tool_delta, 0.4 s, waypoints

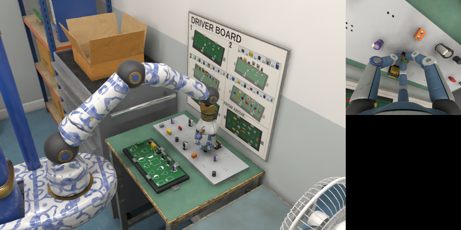R 138 847 1048, 0 100 0, -54 0 84, 11, tips 0 -13 146, 12 6 147, -12 6 147. Base. Camera 879, 0 55 84, 100 1 0

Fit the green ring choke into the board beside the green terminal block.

R542527460499499500489t500501500i495498498m506497497 B500500500
